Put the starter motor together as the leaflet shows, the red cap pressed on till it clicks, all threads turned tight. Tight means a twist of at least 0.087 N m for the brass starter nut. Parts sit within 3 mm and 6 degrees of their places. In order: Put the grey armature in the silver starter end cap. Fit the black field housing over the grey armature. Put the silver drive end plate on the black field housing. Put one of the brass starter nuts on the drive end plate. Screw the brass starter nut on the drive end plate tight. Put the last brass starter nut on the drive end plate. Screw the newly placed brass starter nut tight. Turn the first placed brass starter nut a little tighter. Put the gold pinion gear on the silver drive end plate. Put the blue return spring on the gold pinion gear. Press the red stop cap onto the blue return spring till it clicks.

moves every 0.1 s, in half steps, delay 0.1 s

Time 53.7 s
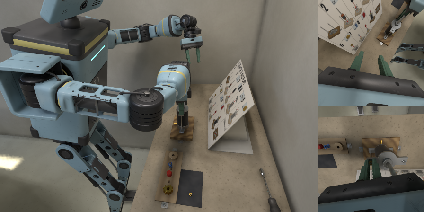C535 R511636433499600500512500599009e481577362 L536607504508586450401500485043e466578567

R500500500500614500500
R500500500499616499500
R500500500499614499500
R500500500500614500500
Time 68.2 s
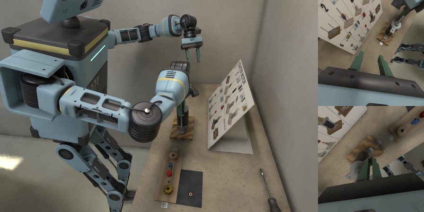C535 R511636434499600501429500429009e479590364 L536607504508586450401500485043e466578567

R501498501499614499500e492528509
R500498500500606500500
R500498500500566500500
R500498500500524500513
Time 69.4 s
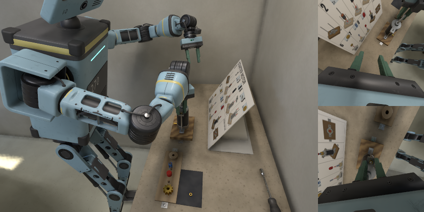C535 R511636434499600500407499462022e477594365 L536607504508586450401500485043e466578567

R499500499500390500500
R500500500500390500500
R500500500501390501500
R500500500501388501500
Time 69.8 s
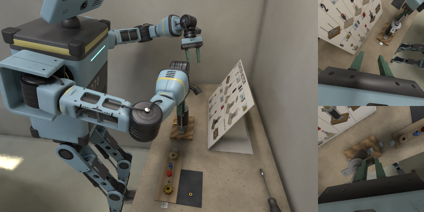C535 R511636434499600500466500406022e479589364 L536607504508586450401500485043e466578567

R500500500500390500500
R500500500500390500500
R500500500500390500500
R501500499500390500500
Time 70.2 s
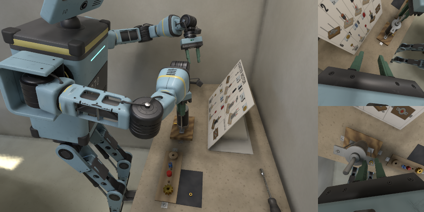C535 R511636434499600500547500412022e480585363 L536607504508586450401500485043e466578567

R500498500500388500500
R500500500500390500500
R500500500501390501500
R500500500501390501500
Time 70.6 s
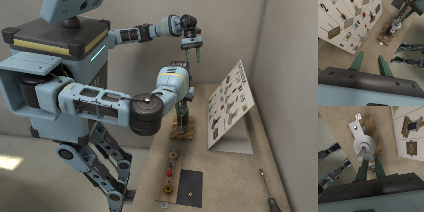C535 R511636434500600500597500477022e481582363 L536607504508586450401500485043e466578567

R501500499500390500500
R500500500500390500500
R500498500500390500500
R500500500500398500500
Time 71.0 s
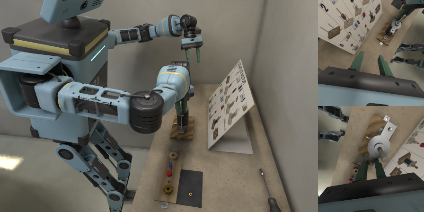C535 R511636434500600500582500557022e481579363 L536607504508586450401500485043e466578567

R500500500500436500500
hold
hold
hold
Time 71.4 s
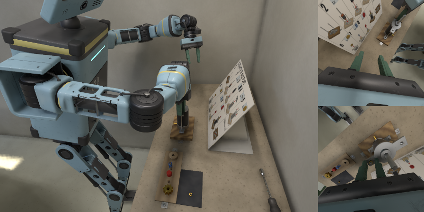C535 R511636433500600500555500584022e481578362 L536607504508586450401500485043e466578567

R500500500500500500478
hold
hold
hold
hold
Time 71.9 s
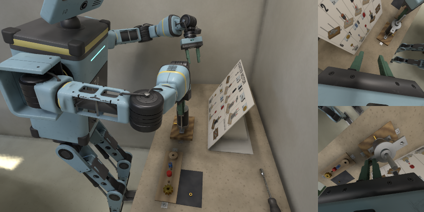C535 R511636433500600500555500584009e481578362 L536607504508586450401500485043e466578567

hold
R500500500500526500500
R500500500500568500500
R500500500500598500500
R500500500500608500500
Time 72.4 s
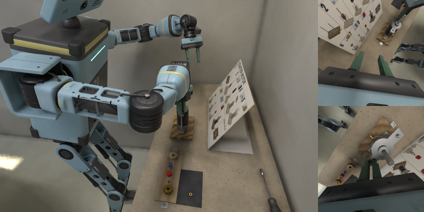C535 R511636433500600500579500561009e481579362 L536607504508586450401500485043e466578567

R500500500500610500500
R500500500500610500500
R501500501500610500500
R501500501500608500500
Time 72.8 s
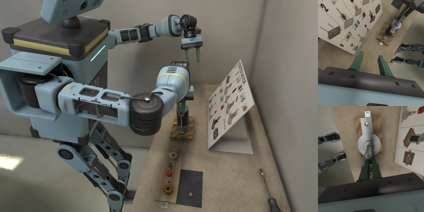C535 R511636433499600500596501472009e481582363 L536607504508586450401500485043e466578567

R501500501500610500500
R501500501500610500500
R501500501499608499500
R501500501499608499500
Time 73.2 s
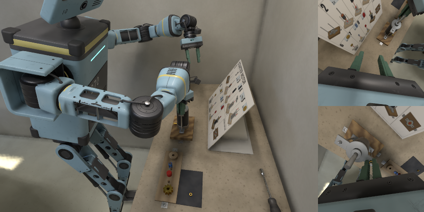C535 R511636433499600500545501411009e480585363 L536607504508586450401500485043e466578567

R501500501501610499500
R501500501501610499500
R501500501500610500500
R501500501499610499500
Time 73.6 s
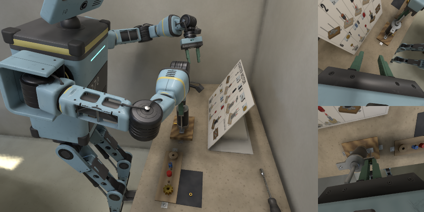C535 R511636433499600501474500403009e479588364 L536607504508586450401500485043e466578567

R501500501499608499500
R501498501500608500500
R501498501500584500500
R500498500500540500500
